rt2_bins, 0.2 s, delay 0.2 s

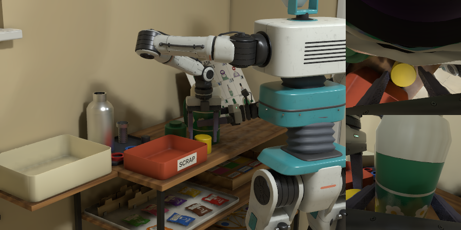R 470 174 94, 44 88 -18, 89 -45 0, 123. L 346 223 53, 0 0 -100, -31 -95 0, 81. Base. Camera -1477 1136 725, 88 -38 -27, -40 -92 0

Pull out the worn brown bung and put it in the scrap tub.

0 128 128 128 128 128 128 31 130 122 168 128 129 139 95 128 128 128
